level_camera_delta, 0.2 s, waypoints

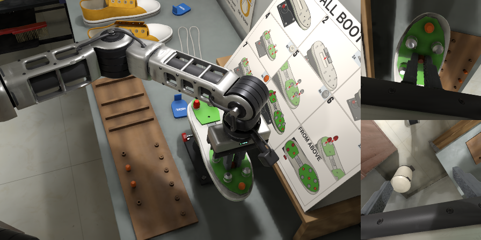R -146 517 91, 0 100 0, 9 0 100, 110. L 113 699 429, -1 100 0, -95 -1 -30, 12. Base. Camera 873, 0 79 61, 100 0 0

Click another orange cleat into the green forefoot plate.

R500501500 L500497500501500500510 B500500500
